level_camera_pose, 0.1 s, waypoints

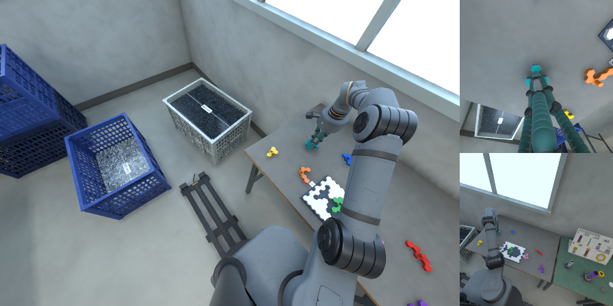R 420 669 453, 0 100 0, 35 0 -93, 12. Base. Camera 1504, 0 86 51, 100 0 0
R605667363500600500535500407012 B500500500

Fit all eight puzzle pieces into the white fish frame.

R605659359500600500545500411000
